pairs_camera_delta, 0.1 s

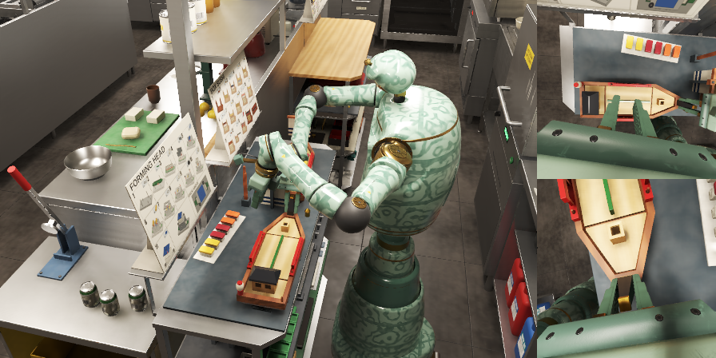R 83 110 1807, -9 98 19, -97 -13 22, 23. L -33 66 1499, -21 74 64, 42 -52 74, 24. Base. Camera 2081, -2 -82 -57

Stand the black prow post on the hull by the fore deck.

R: position x=-1 y=+4 z=+0 rotation rx=+0.0 ry=+0.0 rz=-0.1 grip=-10 | L: position x=+0 y=+0 z=+0 | base forward=+0 left=+0 turn_left=+0.0
